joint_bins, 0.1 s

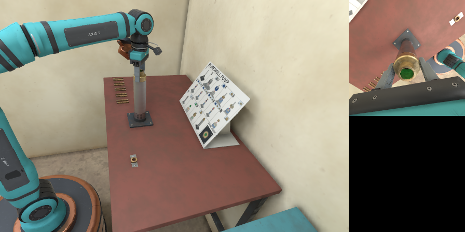R joints -39 -6 90 0 96 -129, 472 333 251, 0 0 -100, -21 -98 0, 58. Camera 559 -475 624, 9 81 -58, 99 -4 11

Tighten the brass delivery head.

128 128 128 128 128 167 115
